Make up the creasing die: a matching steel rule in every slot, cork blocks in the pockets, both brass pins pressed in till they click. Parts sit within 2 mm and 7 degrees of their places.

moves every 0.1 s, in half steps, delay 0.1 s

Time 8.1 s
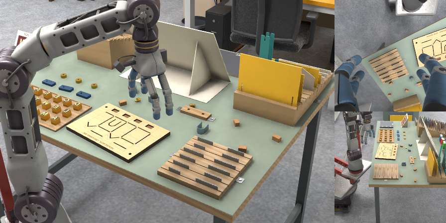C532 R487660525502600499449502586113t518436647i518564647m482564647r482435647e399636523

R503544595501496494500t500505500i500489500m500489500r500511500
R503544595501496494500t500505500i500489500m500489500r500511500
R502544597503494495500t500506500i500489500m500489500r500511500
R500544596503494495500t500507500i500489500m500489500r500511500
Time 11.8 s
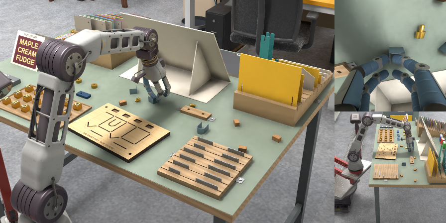C532 R489722642518597516435500576004t518491647i518510646m482510646r482490646e424645557

Rm500495500r500505500
Rt500501499i500498499m500498499r500502499
Rt500504497i500493496m500494497r500506497
Rt500508495i500488493m500489494r500511494
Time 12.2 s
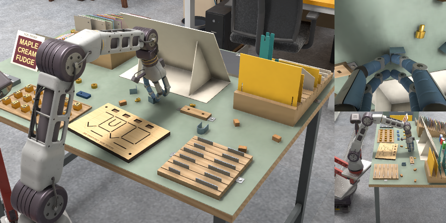C532 R489722642518597516435500576000t518493647i518509647m482507647r482493647e424645557

Rt500509496i500487494m500488494r500512494
R500498500
R500490500
R500480500
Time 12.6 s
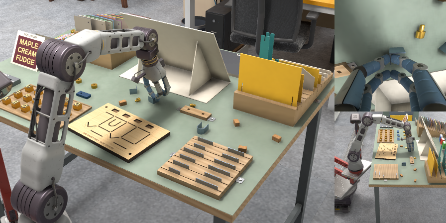C532 R489722642518597516435500576000t518494646i518507646m482506646r482494646e424645557

R500472500
R500468500
R500478500
hold
